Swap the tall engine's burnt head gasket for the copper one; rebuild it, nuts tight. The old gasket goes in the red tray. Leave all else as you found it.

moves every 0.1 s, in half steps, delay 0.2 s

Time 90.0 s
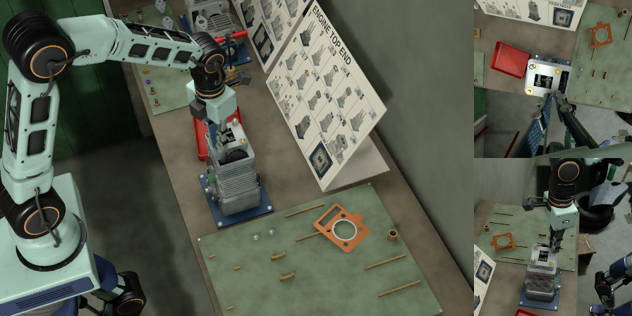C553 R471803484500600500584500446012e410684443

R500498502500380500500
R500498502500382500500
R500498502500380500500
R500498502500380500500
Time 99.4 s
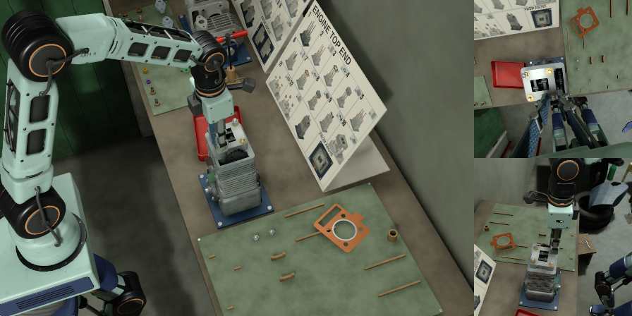C553 R471802485500600500524500403021e409684445

R498500500500618500500e486500516
R500500500500620500500
R500500502500620500500
R500500500500618500500
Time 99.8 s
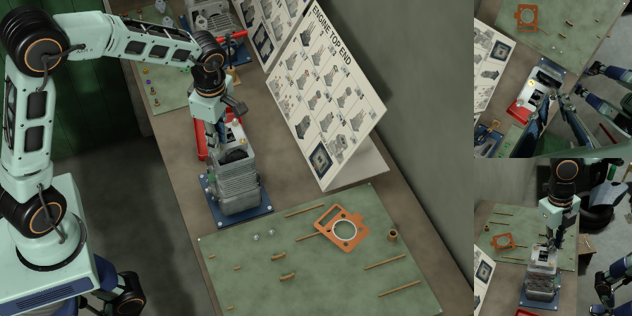C553 R471802485500600500438500422021e407684448

R500500500500618500500
R500500500500602500500
R500500500500582500479
R500500500500546500500
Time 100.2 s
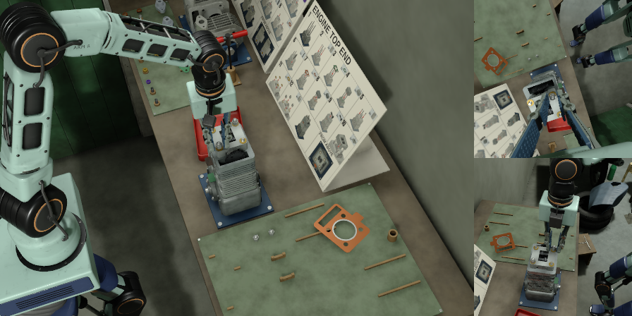C553 R471802485500600500400500494021e405684451

hold
R498500500500502500500
hold
hold
